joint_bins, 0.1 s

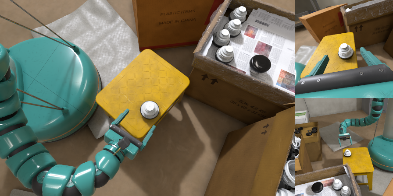R joints 61 1 18 25 -75 33 -84, 413 -364 353, 70 60 -38, 65 -76 0, 99. Torso joints 237. Camera 400 -499 967, 10 32 -94, 96 -29 0

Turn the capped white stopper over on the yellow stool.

130 128 130 129 130 128 132 229 128
